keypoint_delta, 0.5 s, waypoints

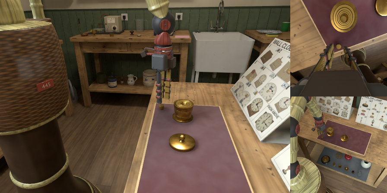R 62 349 722, 0 100 0, -48 0 -88, 37. Camera 1223, -1 44 90, 100 2 0

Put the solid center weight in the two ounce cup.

R501527500
